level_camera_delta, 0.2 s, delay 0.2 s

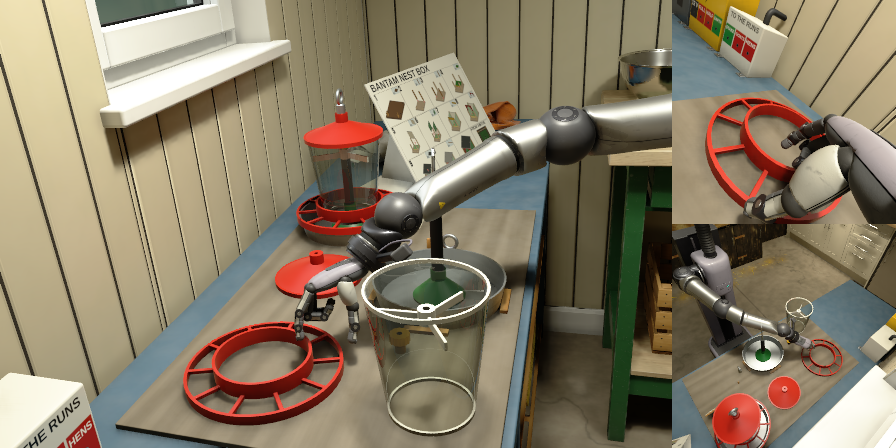R -65 508 805, -15 90 -41, -99 -16 0, 42, tips 13 1 105, 13 75 105, 5 36 62, -8 34 55. Base. Camera 569, -4 39 92, 100 10 0

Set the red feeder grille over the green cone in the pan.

R499534499500500500489t500507500i500490500m500500499r500500500 B500500500
